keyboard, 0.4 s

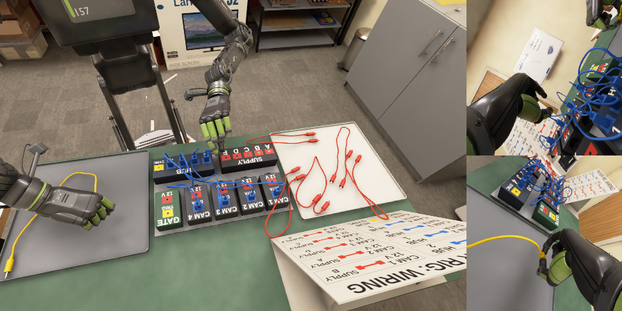R -316 567 187, 2 100 -9, 100 -2 4, 2, tips 18 33 107, 21 55 109, 7 45 63, -10 43 56, -22 42 51. L -16 466 339, 28 65 -71, 33 63 70, 12, tips 15 -27 124, 15 -66 125, 6 -43 74, -10 -41 66, -21 -39 59. Base. Camera 625, 4 82 56, 100 -5 0

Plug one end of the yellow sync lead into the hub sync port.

R> d24 r5 w14 i9 e13 l1 x2
